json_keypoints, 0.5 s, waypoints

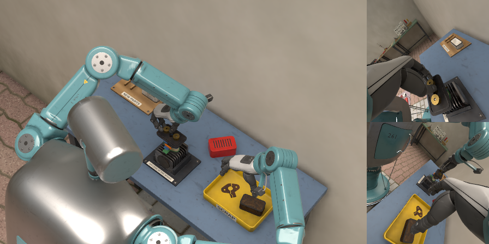R 439 -228 184, 0 1 -100, -1 100 1, 96, tips 15 -11 123, 21 104 124, 4 104 125. L 458 72 167, 3 1 -100, 16 -99 0, 14, tips 16 -32 124, 21 -61 125, 4 -61 125. Base. Camera -411 -739 1680, 47 41 -78, 66 -75 1
{"right": {"points": [438.7, -228.8, 303.7, 439.0, -286.1, 183.3, 438.1, -170.1, 184.1], "thumb": [15.5, -11.0, 123.0], "index": [20.9, 104.1, 124.4], "middle": [4.2, 104.4, 125.1]}, "left": {"points": [454.0, 71.4, 287.2, 460.4, 55.1, 167.2, 454.9, 89.1, 167.3], "thumb": [16.2, -31.8, 124.4], "index": [21.1, -61.4, 125.2], "middle": [4.4, -61.0, 124.9]}, "base": [0.0, 0.0, 0.000]}

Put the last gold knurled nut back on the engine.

{"right": {"points": [439.0, -228.7, 303.1, 439.2, -285.9, 182.8, 438.3, -169.9, 183.5], "thumb": [15.6, -11.2, 123.0], "index": [21.0, 104.2, 124.4], "middle": [4.3, 104.9, 124.9]}, "left": {"points": [454.3, 71.5, 284.8, 459.2, 62.0, 164.9, 456.7, 81.9, 164.9], "thumb": [16.3, -46.3, 119.2], "index": [20.3, -53.1, 122.1], "middle": [4.3, -57.0, 123.3]}, "base": [0.0, 0.2, 0.000]}
